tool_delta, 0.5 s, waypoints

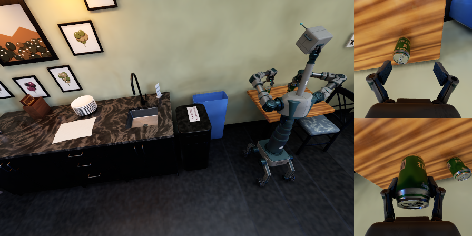R 1268 1124 1649, 8 94 33, -97 0 23, 66. L 1025 1145 1747, 6 96 26, -98 1 19, 96. Base. Camera 1330, -6 67 74, 100 9 0

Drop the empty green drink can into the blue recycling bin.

R481411437507500518494 L475465554501492508500 B500500500
